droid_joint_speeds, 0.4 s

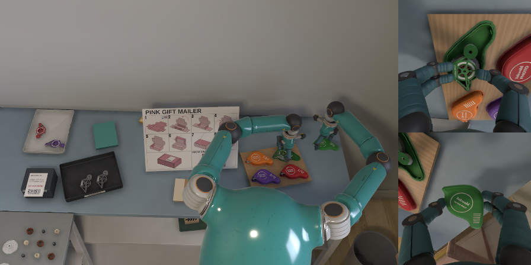R joints 98 57 -71 74 -91 88 -108, 603 -240 82, 1 -2 -100, 84 -54 2, 66, tips 0 -43 146, 12 39 147, -12 43 147. L joints 105 17 -78 60 -94 84 -93, 540 -75 24, 0 0 -100, -93 -37 0, 36, tips 0 27 130, 12 -26 130, -12 -26 130. Torso joints 425. Base. Camera -684 114 1652, 61 11 -79, 21 -98 3

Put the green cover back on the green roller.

[0.00, 0.00, 0.00, 0.00, 0.00, 0.00, 0.00, 0.60, 0.000, 0.000, 0.000, 0.000, 0.000, 0.000, 0.000, 0.000, 0.000, -0.01, 0.00, 0.00, -0.01, 0.00, -0.01, 0.00, 0.68, 0.000, 0.022, 0.006, 0.000, -0.018, 0.004, 0.000, -0.018, 0.005, 0.000, 0.000, 0.000, 0.000]
